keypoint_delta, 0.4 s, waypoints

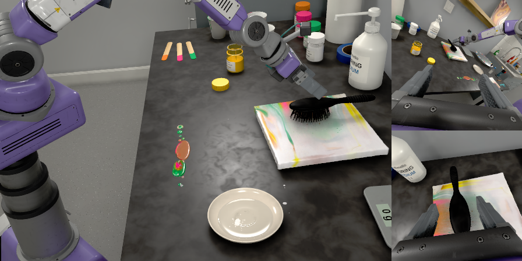R 238 573 992, 70 71 8, 12 0 -99, 77. L -329 434 1323, 85 20 -48, -38 -39 -84, 94. Camera 699, -5 57 82, 100 9 0

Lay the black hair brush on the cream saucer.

R508557501495506495493505504 L500500500
